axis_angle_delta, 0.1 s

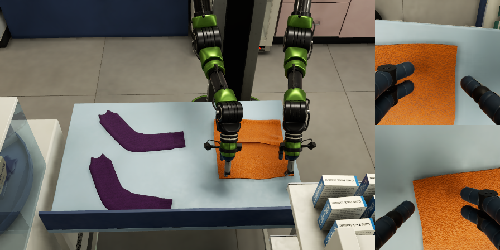R 722 -104 174, -5 -1 -100, -100 0 5, 52, tips 0 -35 145, 12 34 146, -12 34 147. L 719 120 173, -5 0 -100, 100 0 -5, 52, tips 0 35 145, 12 -34 147, -12 -34 147. Base. Camera 1612 -251 1433, -65 0 -76, 0 100 0

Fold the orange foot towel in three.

right position: 1.8 0.1 -0.7; rotation: 0.02 -0.98 0.19 3.2; gripper: 5.2; thumb: 0.0 -0.1 0.0; index: 0.0 0.0 0.0; middle: 0.0 0.0 0.0
left position: 1.8 0.1 -0.7; rotation: -0.06 -0.99 0.16 3.1; gripper: 5.3; thumb: 0.0 0.0 0.0; index: 0.0 -0.1 0.0; middle: 0.0 0.0 0.0
base: 0.0 0.0 0.0
